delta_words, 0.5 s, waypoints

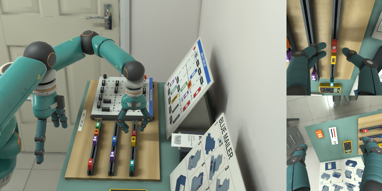R -230 626 808, 0 100 0, 16 0 99, 126, tips 0 -75 146, 12 74 147, -12 74 147. L -21 855 1179, 0 100 -1, 100 0 -1, 37, tips 0 27 145, 12 -27 147, -12 -27 147. Base. Camera 931, 1 52 85, 100 -2 0

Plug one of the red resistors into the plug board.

R right 0 L down 18 tipaway 0 close 27t500488500i500513500m500514500 B500500500
